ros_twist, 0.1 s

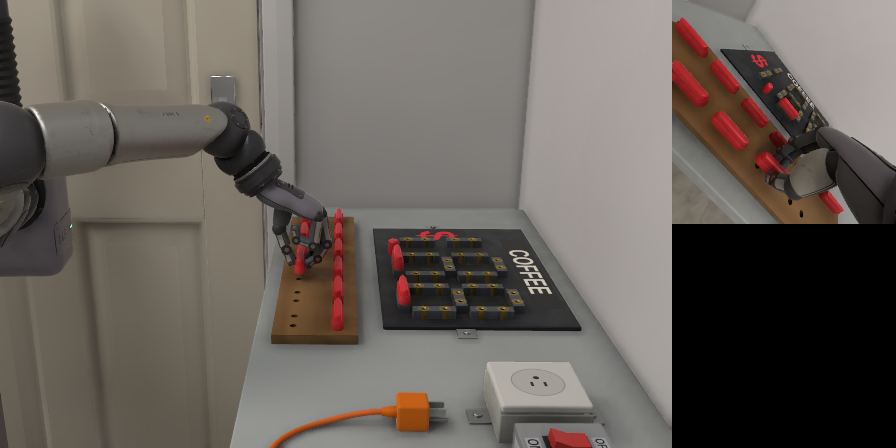R 481 -155 26, 0 0 -100, 100 -5 0, 9, tips 13 27 104, 20 48 105, 6 49 105, -8 34 51. Base. Camera 490 -1173 426, 3 94 -33, 100 -4 0

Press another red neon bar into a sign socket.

twist: {linear: {x: 0.136, y: -0.056, z: 0.075}, angular: {x: -0.04, y: -0.04, z: 0.04}}
gripper: {position: 0.000}
thumb: {thumb_x: 0.000, thumb_y: 0.000, thumb_z: 0.000}
index: {index_x: 0.000, index_y: 0.000, index_z: 0.000}
middle: {middle_x: 0.000, middle_y: 0.000, middle_z: 0.000}
ring: {ring_x: 0.000, ring_y: 0.000, ring_z: 0.000}
cmd_vel: {linear: {x: 0.000, y: 0.000}, angular: {z: 0.00}}
